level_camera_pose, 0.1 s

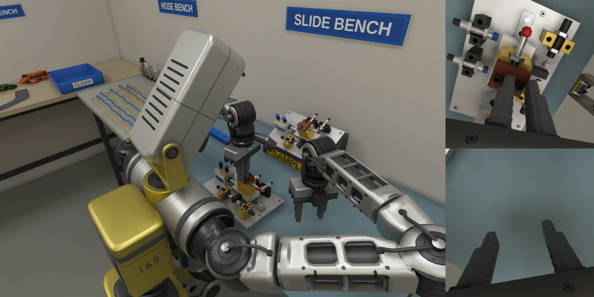R 197 572 515, 0 100 0, 99 0 12, 50. L 29 535 652, 0 100 0, -67 0 -74, 14. Base. Camera 659, -3 55 83, 100 6 0
R549643379500600500599500512050 L507634413500600500433500426014 B500500500

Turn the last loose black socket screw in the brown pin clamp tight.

L507634413500600500441500419024
